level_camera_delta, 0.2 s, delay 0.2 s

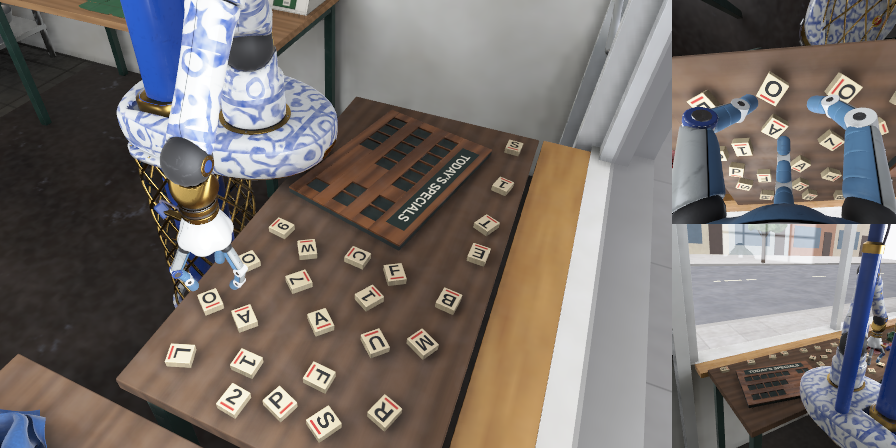R -209 701 605, 1 100 2, 86 -1 52, 63, tips 0 -42 147, 33 19 147, -33 19 147. Base. Camera 777, 0 69 72, 100 0 0

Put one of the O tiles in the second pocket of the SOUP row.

R476526483499506501499t500503500i501500500m499501500 B500500500
